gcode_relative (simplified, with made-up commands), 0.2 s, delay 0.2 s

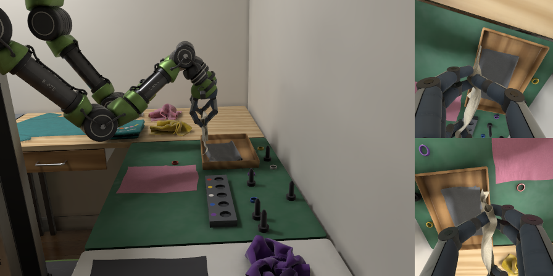R 631 45 153, 1 0 -100, -100 1 -1, 0, tips 0 2 142, 12 15 145, -12 13 146. L 639 191 159, 0 0 -100, 99 17 0, 0, tips 0 -10 139, 12 -24 145, -12 -22 145. Base. Camera 589 -1149 509, 4 94 -33, 100 -5 -2

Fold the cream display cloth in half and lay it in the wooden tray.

T1 G91 G1 X-9.8 Y-0.3 Z-5.3
T2 G91 G1 X-10.1 Y-0.4 Z-5.1
